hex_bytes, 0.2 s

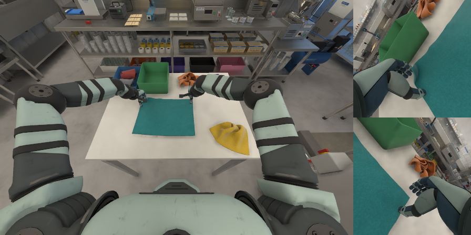R 91 572 531, -1 100 1, -2 -1 100, 50, tips 13 8 104, 18 71 105, 3 71 105, -10 71 102. L -216 574 508, 0 100 -1, -14 -1 -99, 50, tips 12 -8 104, 17 -71 105, 3 -71 105, -10 -71 102. Base. Head 0 56. Camera 1411, 0 83 56, 100 0 0

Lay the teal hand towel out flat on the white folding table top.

7FE8167BF8047FD81C54A7FF7F18028008127FF7FB8178058028227FD7EB7C07B98008008005517FC8108087FF7E67FC8017ED8027FF7E7801800800800800800
